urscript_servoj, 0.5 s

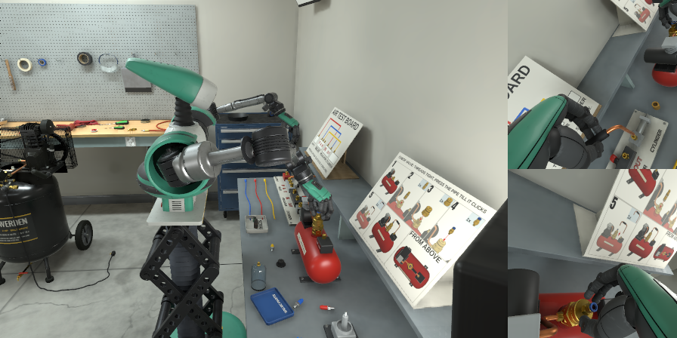R joints 113 25 -122 107 -111 78 -63, 486 -90 226, -2 0 -100, 84 -54 -1, 24, tips 15 27 124, 24 66 126, 6 66 125, -10 41 66, -21 39 60. L joints 77 88 -60 110 100 -68 -8, 442 351 372, 1 0 -100, -87 50 -1, 8, tips 15 -35 124, 24 -58 125, 6 -58 125, -10 -43 56, -22 -42 51. Torso joints 369. Base. Camera 184 -1119 818, 6 93 -37, 100 -6 0
servoj([1.9792, 0.4324, -2.1328, 1.8620, -1.9400, 1.3641, -1.0919]) # right
rq_move(192) # right
set_thumb([0.015, 0.027, 0.124]) # right
set_index([0.024, 0.066, 0.126]) # right
set_middle([0.006, 0.066, 0.125]) # right
set_ring([-0.010, 0.041, 0.066]) # right
set_little([-0.021, 0.039, 0.060]) # right
servoj([1.3494, 1.5346, -1.0463, 1.9237, 1.7408, -1.1875, -0.1318]) # left
rq_move(233) # left
set_thumb([0.015, -0.035, 0.124]) # left
set_index([0.024, -0.058, 0.125]) # left
set_middle([0.006, -0.058, 0.125]) # left
set_ring([-0.010, -0.043, 0.056]) # left
set_little([-0.022, -0.042, 0.051]) # left
set_torso([0.369])
set_base([0.000, 0.000, 0.0000])

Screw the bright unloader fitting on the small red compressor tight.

servoj([2.0825, 0.7168, -2.2814, 1.9636, -1.9239, 0.6249, -2.1782]) # right
rq_move(215) # right
set_thumb([0.015, 0.031, 0.124]) # right
set_index([0.024, 0.060, 0.126]) # right
set_middle([0.006, 0.061, 0.125]) # right
servoj([1.3504, 1.5345, -1.0452, 1.9221, 1.7416, -1.1895, -0.1331]) # left
rq_move(255) # left
set_thumb([0.016, -0.047, 0.120]) # left
set_index([0.022, -0.052, 0.123]) # left
set_middle([0.006, -0.053, 0.123]) # left
